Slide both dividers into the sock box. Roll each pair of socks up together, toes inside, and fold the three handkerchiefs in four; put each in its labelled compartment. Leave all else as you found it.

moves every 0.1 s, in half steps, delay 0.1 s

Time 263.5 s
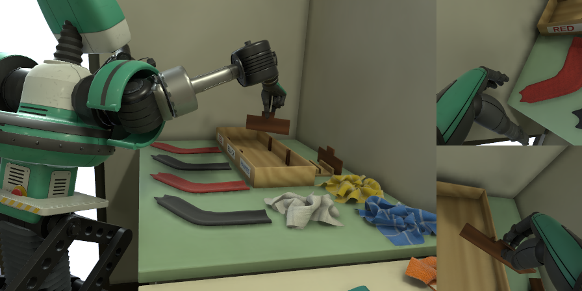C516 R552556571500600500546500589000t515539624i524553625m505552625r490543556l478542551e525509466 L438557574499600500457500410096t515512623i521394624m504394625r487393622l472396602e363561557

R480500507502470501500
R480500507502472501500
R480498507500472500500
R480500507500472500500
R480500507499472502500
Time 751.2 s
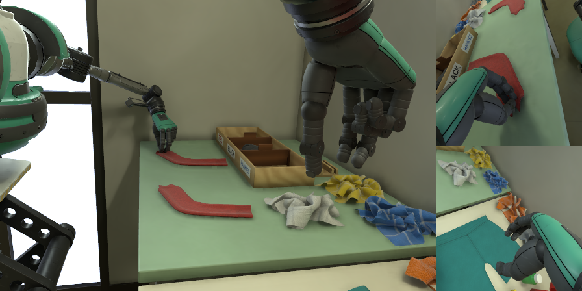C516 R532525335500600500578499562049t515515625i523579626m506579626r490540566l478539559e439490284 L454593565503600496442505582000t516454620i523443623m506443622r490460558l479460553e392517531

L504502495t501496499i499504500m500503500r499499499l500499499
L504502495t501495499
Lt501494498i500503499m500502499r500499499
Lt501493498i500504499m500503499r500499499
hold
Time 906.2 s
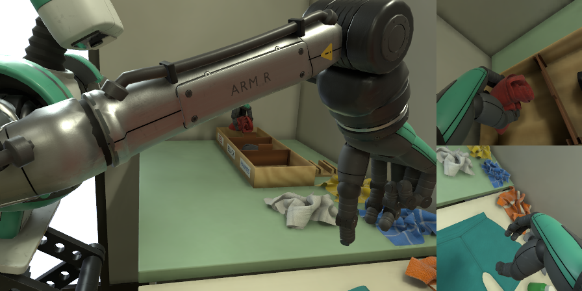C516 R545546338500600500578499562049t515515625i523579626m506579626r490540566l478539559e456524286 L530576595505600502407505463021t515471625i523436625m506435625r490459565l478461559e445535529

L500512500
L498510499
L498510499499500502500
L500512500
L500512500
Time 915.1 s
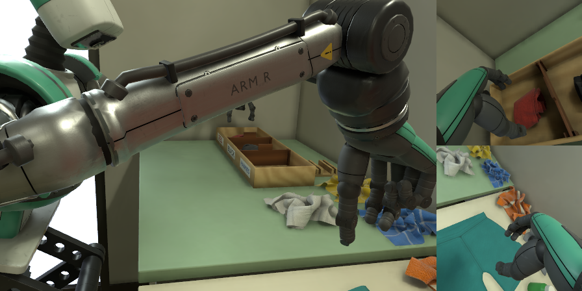C516 R545546338500600500578499562049t515515625i523579626m506579626r490540566l478539559e456524286 L528565593503600501407503463078t515499625i524405626m506407626r490460565l479461559e442532530

Lt500492500i500504500m500503500r500500497l500500497
Lt500502500i500498500m500499500r500500501l500500501
L500498490500502500500t500503499i500500499m500499500
L503496455500510500500m500499500r500500502l500500502
L505496416500518503500m500503500
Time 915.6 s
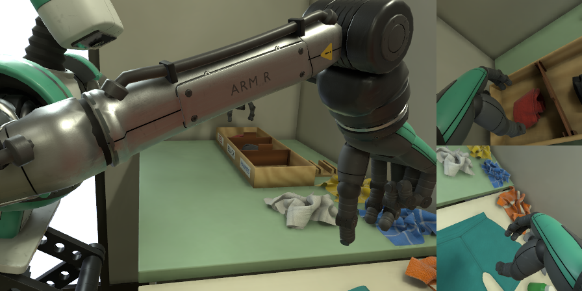C516 R545546338500600500578499562049t515515625i523579626m506579626r490540566l478539559e456524286 L528565592503600501407503464076t515498625i524407625m506407626r490460566l478461560e441532531

L506494395500520503500t500499500i500501500m500501500
L506494390499520502500t500494501i500504501m500504500r500500498l501500499
L506494390497522500500t500498500r500499500l501500500e462500511
L506496390499522502500t500497500i500505500m500505500r500500501e474498508
L505494392499522502500m500504500r500500501e481496506
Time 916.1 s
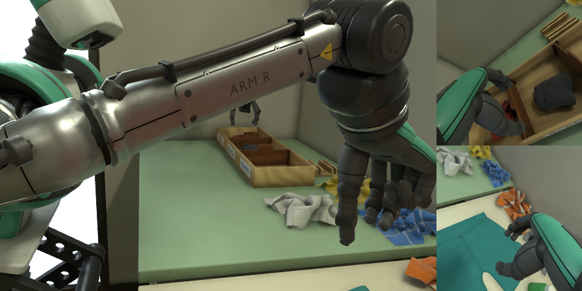C516 R545546338500600500578499562049t515515625i523579626m506579626r490540566l478539559e456524286 L529564566502600501402502481069t515495625i524411626m506411626r490460565l479461559e429535535

L506494390498522503500t500497500i500503500m500505500
L507494393498522503500t500497500i500504500
L508494392499522502500t500497500i500505500m500505500
L508492392499522502500t500497500i500504500
L507494393499522502500t500497500i500505500m500504500
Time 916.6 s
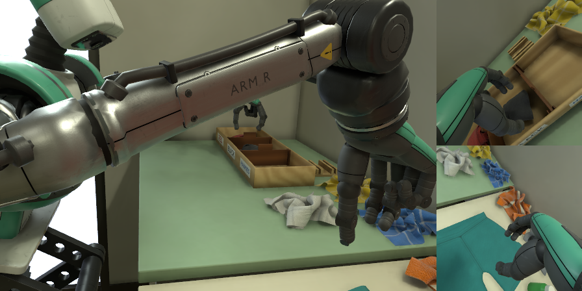C516 R545546338500600500578499562049t515515625i523579626m506579626r490540566l478539559e456524286 L531563539501600501400501500058t515491625i524418625m506418626r490460566l479461560e426535535

L509500397497520500500t500497500i500503500
L510510403497520500500t500497500i500504500m500504500
L511512404499522502500t500496500e522504494
L511512404500522500500t500496500i500504500m500504500
L513510402500522500500t500496500
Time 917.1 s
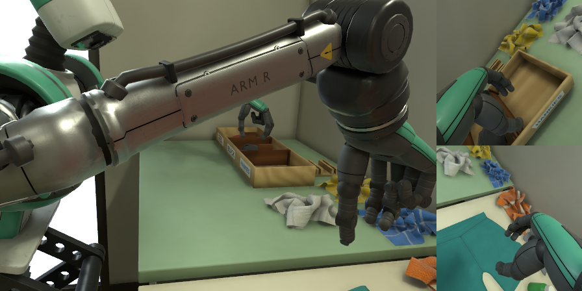C516 R545545338500600500578499562049t515515625i523579626m506579626r490540566l478539559e456524286 L534564514500600501402500518048t515487625i524423626m506424626r490460566l479461560e430536534

L511512404500520500500t500495500i500504500m500504500
L511512404500520500500t500495500
L511512404498520499500t500495500i500504500m500504500
L511512404498522499500t500495500e540508483
L511510404500522500500t500496499i500503499m500503499r500500499e545504479
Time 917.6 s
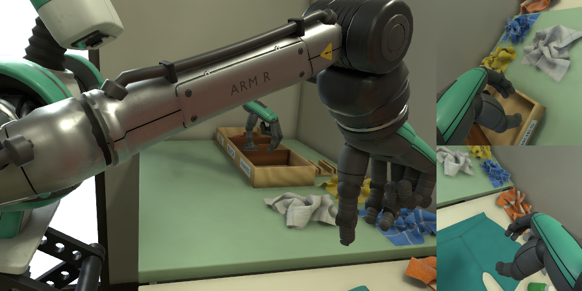C516 R545546338500600500578499562049t515515625i523579626m506579626r490540566l478539559e456524286 L537567490500600501406500535036t515480625i524429626m506429626r490460566l479461560e439539531

L510510403500522500500t500491498i500505499m500505498r500500497l500500498
L511514408500518500500t500499500i500501500m500501500r500500501l499500500
L509524434498514499500t500497500i500501500m500501500r500499500l500500499
L509530462498508499500t499501501m500499501r500500501l500500501
L507536478500506500500t500498500i500501500m500501500
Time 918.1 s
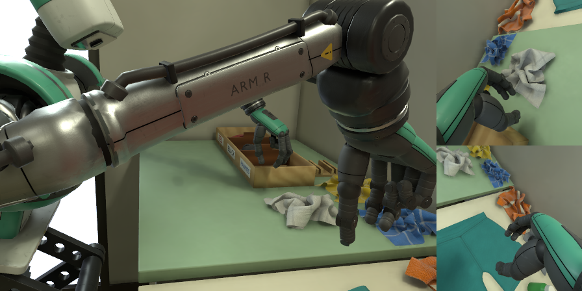C516 R545546338500600500578499562049t515515625i523579626m506579626r490540566l478539559e456524286 L540571469500600501413500549026t515474624i524432625m506432625r490459566l478461559e449541525

L505536476500504500500t500501500i500500501m500500501
L505538476500504500500
L507534478500504500500
L503522485
hold
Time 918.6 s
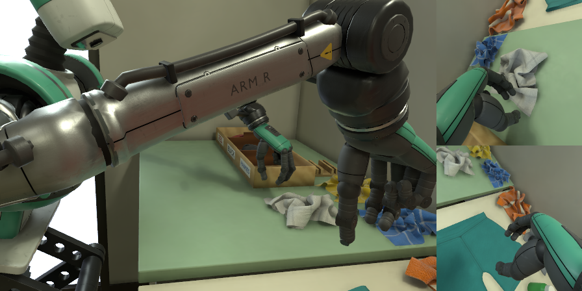C516 R545546338500600500578499562049t515515625i523579626m506579626r490540566l478539559e456524286 L541580464500600501415500553027t515474624i524432626m506432626r490460566l478461559e452545523

hold
hold
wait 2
R501502498
R503508492504500501500
R507518488509500502500
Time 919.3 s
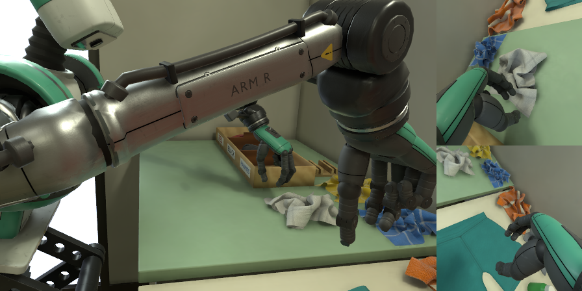C516 R545546338500600501578499562049t515515625i523579626m506579626r490540566l478539559e456524286 L541581464500600501415500552027t515475624i524432626m506432626r490460566l478461559e452546522

R511530486512500501500
R517542487515498503500e508554503 Le500500500
R521554498518494503500e518566509
R526562519519490504500e530574517
R528572543519486504500e540582527
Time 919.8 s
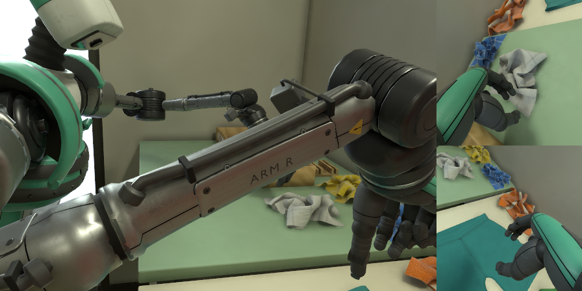C516 R548555336498599513577493564049t515515625i523579626m506579626r490540566l478539559e457535286 L541581464500600501415500552027t515475624i524432626m506432626r490460566l478461559e452546522

R532570571520478503500e552582541
R532568601519470501500e565576553
R531556630516464499500e577562567
R525546655510460497500e585550577
R519528673505456494500e587530587
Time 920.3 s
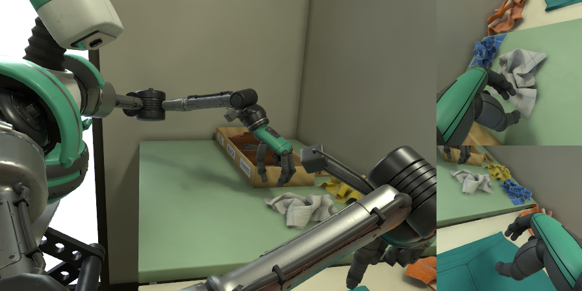C516 R556572360490596527560485578049t515515625i523579626m506579626r490540566l478539559e472554297 L541581464500600501415500552027t515475624i524432626m506432626r490460566l478461559e452546522

R507516679500452490500e587512591
R498502675496452485500e581496595
R489494663491454481500e571484592
R482488646489458482500e561472585
R478486623487462480500e550468577
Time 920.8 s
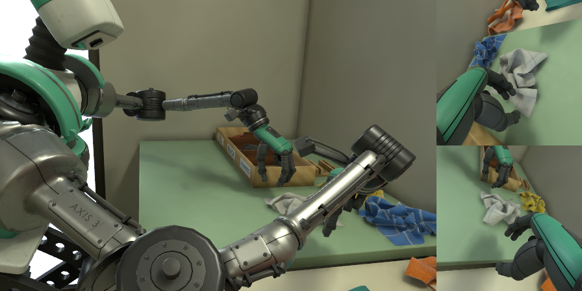C516 R557574402490598518522484596049t515515625i523579626m506579626r490540566l478539559e493557321 L541581464500600501415500552027t515475624i524432626m506432626r490460566l478461559e452546522

R481486600487468483500e538468566
R484488575489476484500e528472550 L500498500
R488492550491484488500e518478533
R493496527496490492500
R497496510500496497500
